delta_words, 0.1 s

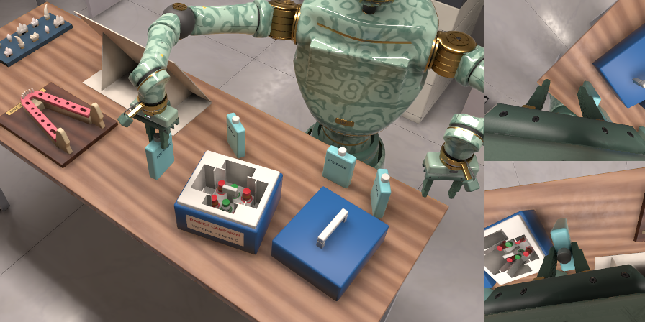R -211 998 940, -2 100 0, -86 -1 51, 28. L 482 1031 801, 0 100 1, -100 0 7, 54. Base. Camera 1215, 0 75 66, 100 0 0

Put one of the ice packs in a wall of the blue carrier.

R right 29 up 49 near 13 tipnear 3 ccw 4 tipleft 3 close 10 L right 0 B500500500
